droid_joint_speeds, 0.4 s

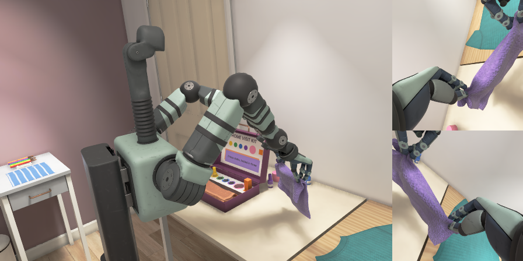R joints 147 9 24 113 30 1 7, 535 -158 235, 0 0 -100, 99 -13 0, 2, tips 10 28 105, 21 41 105, 5 44 105, -9 36 47. L joints 124 10 52 85 36 -7 -35, 594 9 236, 0 0 -100, -89 45 0, 0, tips 14 -29 105, 22 -42 105, 5 -40 105, -9 -36 47. Torso joints 755. Base. Camera -212 -987 798, 39 87 -30, 89 -44 -11

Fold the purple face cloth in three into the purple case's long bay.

[0.34, -0.08, 0.08, 0.65, 0.41, 0.01, 0.99, 1.00, 0.000, 0.000, 0.000, 0.000, 0.000, 0.000, -0.001, -0.003, -0.002, 0.000, 0.000, 0.000, -0.02, -0.11, 0.03, -0.07, -0.29, -0.29, -0.46, 1.00, 0.000, 0.000, 0.000, 0.000, 0.000, 0.000, 0.000, 0.000, 0.000, 0.000, 0.000, 0.000, 0.000, 0.000, 0.000, 0.000]
